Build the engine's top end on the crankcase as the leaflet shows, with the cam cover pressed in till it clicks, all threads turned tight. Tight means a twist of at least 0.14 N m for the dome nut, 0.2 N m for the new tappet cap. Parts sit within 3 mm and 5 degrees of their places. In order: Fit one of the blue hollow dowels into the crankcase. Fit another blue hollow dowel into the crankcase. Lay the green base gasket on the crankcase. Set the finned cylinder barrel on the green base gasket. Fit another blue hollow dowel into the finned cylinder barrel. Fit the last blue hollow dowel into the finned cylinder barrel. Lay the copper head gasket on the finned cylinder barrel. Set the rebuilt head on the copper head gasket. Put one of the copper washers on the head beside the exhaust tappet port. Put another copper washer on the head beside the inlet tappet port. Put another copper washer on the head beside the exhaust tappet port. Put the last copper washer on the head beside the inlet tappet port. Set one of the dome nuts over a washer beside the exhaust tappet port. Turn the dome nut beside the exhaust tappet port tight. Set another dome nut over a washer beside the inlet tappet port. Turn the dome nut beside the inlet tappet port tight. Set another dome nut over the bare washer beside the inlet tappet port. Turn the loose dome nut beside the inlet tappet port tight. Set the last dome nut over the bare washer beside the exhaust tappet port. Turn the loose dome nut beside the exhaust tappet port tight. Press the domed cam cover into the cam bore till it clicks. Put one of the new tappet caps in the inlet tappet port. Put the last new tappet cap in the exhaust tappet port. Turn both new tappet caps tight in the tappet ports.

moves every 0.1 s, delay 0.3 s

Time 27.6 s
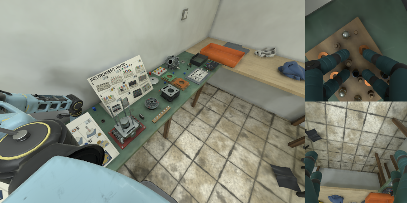C549 R617580266518594529415500553112t519434631i519566631m481566631r481434631e611547176 L379662344472596492472500596015t519515631i519484631m481484631r481515631e386554296 E531549

Lt500496500i500504500m500505500r500497500
Lt500496500i500504500m500499500r500500499
Lt500496500i500504500r500500499
Lt500496500i500504500m500499499
Lt500496500i500504500
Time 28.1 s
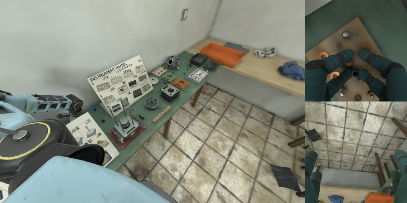C549 R617580266518594529415500553112t519434631i519566631m481566631r481434631e611547176 L379662344472596492472500596004t519510631i519489631m481487632r481512632e386554296 E531549

Lt500498500m500501500r500499500
Lt500498499i500504498m500506498r500494498
L500498499
L500497499
L501492499t500497499i500505498m500506498r500494498
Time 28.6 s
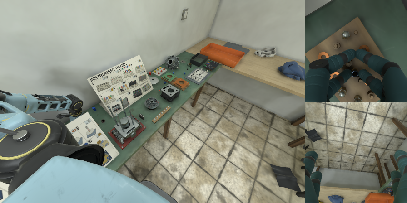C549 R617580266518594529415500553112t519434631i519566631m481566631r481434631e611547176 L379662344472596492472500596000t519506631i519492631m481486631r481511631e386554296 E531549

L502486499
L506477500500501500500
L510468501500502500500
L516459503500503500500
L522452505500504500500
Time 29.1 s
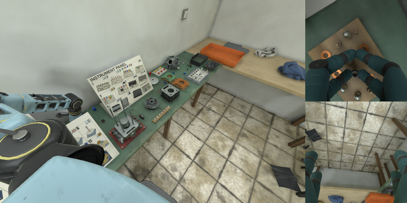C549 R617580266518594529415500553112t519434631i519566631m481566631r481434631e611547176 L380659344472596492472500596000t519506631i519493631m481487631r481510631e385554294 E531549

L530447507500505499500
L537444509500505499500
L542444509500506500500i500504498
L546446509500506500500e501502505
L549449507499507500500
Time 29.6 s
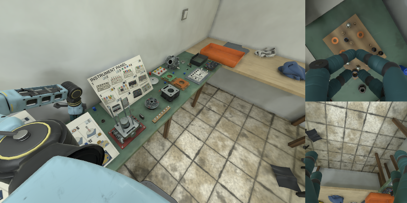C549 R617580266518594529415500553112t519434631i519566631m481566631r481434631e611547176 L389639346472596494478499598000t519506631i519493631m481487631r481510631e383551286 E531549

L552451504499507500500
L553453499499508500500t500498499
L555455493499509500500
L554459487499509500500
L552464481499509500500
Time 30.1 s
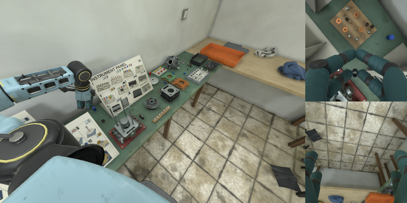C549 R617580266518594529415500553112t519434631i519566631m481566631r481434631e611547176 L413614349471596498489499599000t519506631i519493631m481487631r481510631e384551289 E531549

L547471478499508500500
L541478478499508500500
L532485482499506500500t500498499i500503499
L523491486499504500500
L514496490499502499500
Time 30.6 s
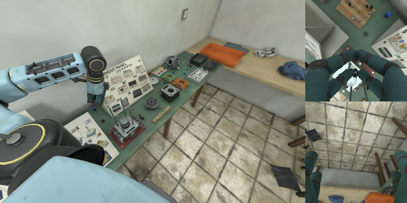C549 R617580266518594529415500553112t519434631i519566631m481566631r481434631e611547176 L433599343471596501501499600000t519506631i519493630m481487631r481510631e386550297 E531549

hold
hold
hold
hold
L499501500
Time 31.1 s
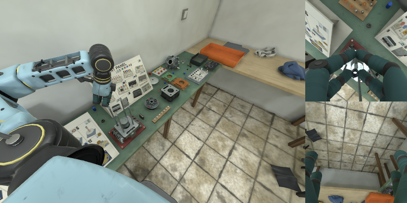C549 R617580266518594529415500553112t519434631i519566631m481566631r481434631e611547176 L441597338471596502506500600000t519506631i519493631m481487631r481510631e389550302 E531549

L497503501
L496507501
L496510500
L497512499
L499513499
L500514499
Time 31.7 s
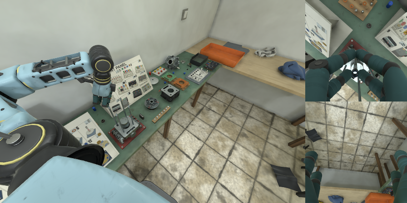C549 R617580266518594529415500553112t519434631i519566631m481566631r481434631e611547176 L440598339471596502506500600000t519506631i519493631m481487631r481510631e389550301 E531549

L500515499
L499514499500501497500
L498512499500501494500
Re500499499 L497509500500500489500e491503481
L497508499500500485500
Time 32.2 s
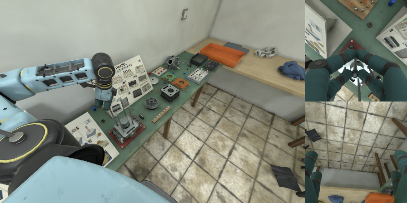C549 R617580266518594529415500553112t519434631i519566631m481566631r481434631e611547176 L440605339471596502506500600000t519506631i519493631m481487631r481510631e388550301 E531549

L497507499499500482500
L496507499499500480500
L496506500499500480500
L496506500499500480500
L497507500499500480500
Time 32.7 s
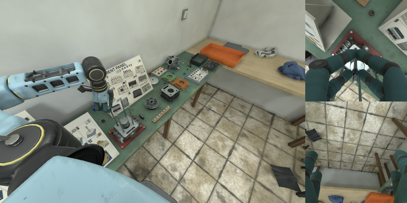C549 R617581266518594529415500553112t519434631i519566631m481566631r481434631e611547176 L439610339493600500507500600000t519506631i519493631m481487631r481510631e384552290 E531549

L497508499499500481500
L497513499500500484500
L497518499500500487500e498505485
L498527499500500492500e499505493
L499534499500500496500e500503501
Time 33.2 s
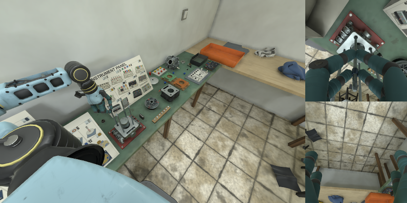C549 R617581266518594529415500553112t519434631i519566631m481566631r481434631e611547176 L439613339520598498507500600000t519506631i519493631m481487631r481510631e381552281 E531549

L499539499e502503508
L499541499
L499541499
L499540499
L499537499
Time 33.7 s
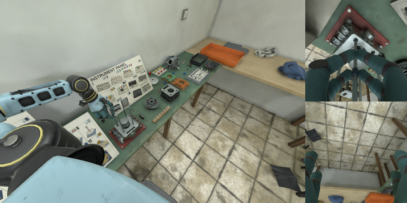C549 R617580266518594529415500553112t519434631i519566631m481566631r481434631e611547176 L439626339529596498507500600000t519506631i519493631m481487631r481510631e381554279 E531549

L499534499
L499527499
L499519499
L499512499
L500508499
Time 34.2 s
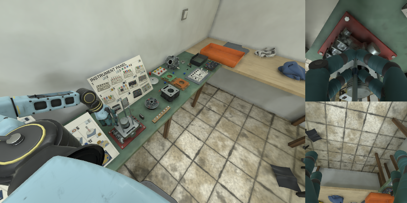C549 R617581266518594529415500553112t519434631i519566631m481566631r481434631e611547176 L439644339529596498507500600000t519506631i519493631m481487631r481510631e382554286 E531549

hold
hold
hold
Lt500499499r500495498
Lt500502500i500500499m500503499r500498499
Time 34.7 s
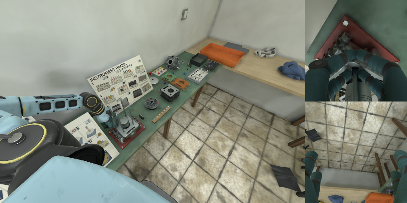C549 R617580266518594529415500553112t519434631i519566631m481566631r481434631e611547176 L439649339529596498507500600000t519506631i519493631m481487631r481510631e384554289 E531549

Lt500508500i500493500m500499500r500503500
Lt500512500i500489500m500496500r500507500
Li500489501m500495500r500508500
Lr500506500
Li500497500m500498500r500503500
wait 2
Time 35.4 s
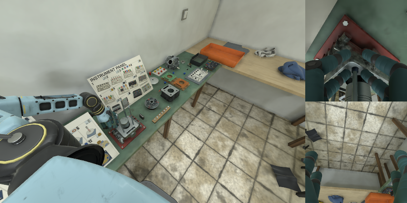C549 R617580266518594529415500553112t519434631i519566631m481566631r481434631e611547176 L439649339529596498507500600018t519517631i519483631m481483631r481516631e384554289 E531549

L500497499
L500493499
L500482499e497502489
L500472499
L500459499
L500450499
L500445499e496500480
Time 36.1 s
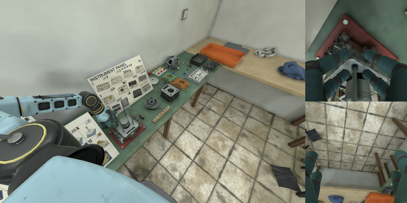C549 R617580266518594529415500553112t519434631i519566631m481566631r481434631e611547176 L439646339529596498507500600020t519519631i519482631m481482631r481518631e383554288 E531549

L500443499e497501483
L500442499e498502487
L500442499e499502492
L500444498
L500448499
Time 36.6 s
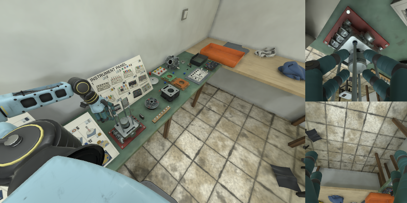C549 R617580266518594529415500553112t519434631i519566631m481566631r481434631e611547176 L439625339529596499507499600021t519519631i519482631m481482631r481518631e381554279 E531549

L500459499
L500471499
L500484499
hold
hold
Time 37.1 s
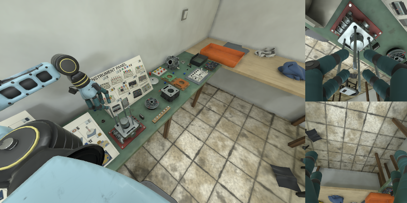C549 R617581266518594529415500553112t519434631i519566631m481566631r481434631e611547176 L439600339529596499507499600021t519519631i519482631m481482631r481518631e381554277 E531549

hold
L499499500499497500500
L497499502498493500500
L494499504496487501500
L490500506494481502500
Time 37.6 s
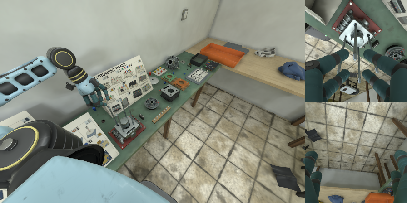C549 R617581266518594529415500553112t519434631i519566631m481566631r481434631e611547176 L439598339529596498507500600021t519519631i519482631m481482631r481518631e381554277 E531549

L487501508492474503500e500501503
L484502510491468503500
L482504511490464503500
L481506511490462503500
L481509510490461504500
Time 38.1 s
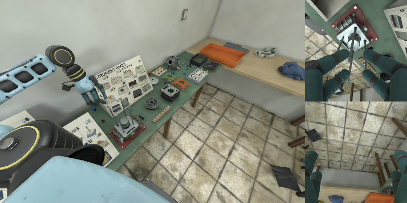C549 R617581266518594529415500553112t519434631i519566631m481566631r481434631e611547176 L435597342527596498480508598021t519519631i519482631m481482631r481518631e381553278 E531549

L480511509491460504500
L480513508491460504500
L479514507492460504500e499498499
L479515505492460504500
L479515504492460504500
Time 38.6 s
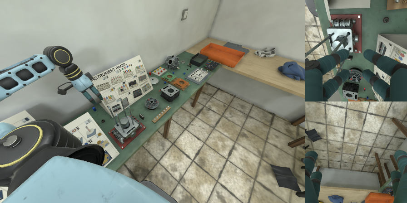C549 R617581266518594529415500553112t519434631i519566631m481566631r481434631e611547176 L427601347524597498428519567021t519519631i519482631m481482631r481518631e381552279 E531549

L479515504492460504500
L480516503493460504500e500499500
L480517502493460504500e500500500
L480518501493460504500e500500500
L479518500494460504500
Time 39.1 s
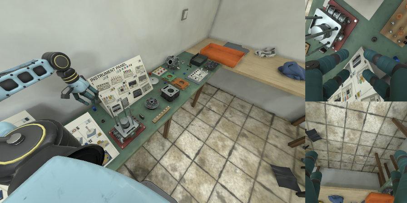C549 R617581266518594529415500553112t519434631i519566631m481566631r481434631e611547176 L418608350519598498402519509021t519519631i519482631m481482631r481518631e381550279 E531549

L480518499494460504500
L479518498495460504500
L479519497495460503500
L479520495496459503500e499501495
L480520494496459503500
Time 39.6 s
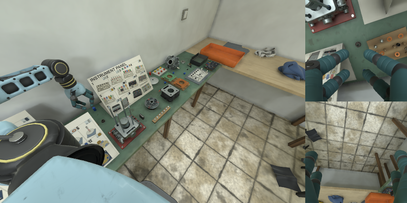C549 R617580266518594529415500553112t519434631i519566631m481566631r481434631e611547176 L409617351514599498415511449021t519519631i519482631m481482631r481518631e381549279 E531549

L480521494496459504500
L479521493496460504500
L479523492496460504500
L480524491497459504500
L480525491498459504500e500500499
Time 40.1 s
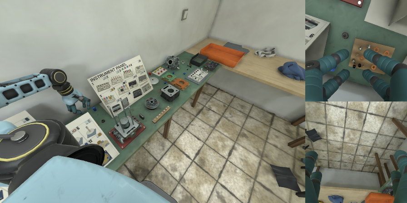C549 R617581266518594529415500553112t519434631i519566631m481566631r481434631e611547176 L399626349510599499462503408021t519519631i519482631m481482631r481518631e381549278 E531549

L481527490498459503500e500503500
L481529490499460503500e500503502
L481530490499460503500e500503503
L482531490499461504500e500504505
L484531490499462503500
